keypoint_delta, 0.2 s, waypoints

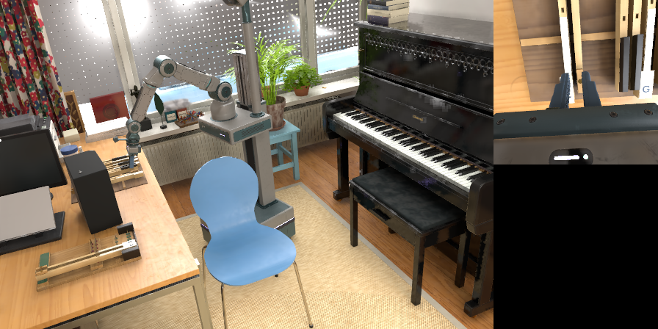R -744 956 2090, -26 96 -10, -37 0 93, 16. Base. Camera 1039, -5 44 90, 99 12 0

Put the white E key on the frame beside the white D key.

R497507502 B500500500
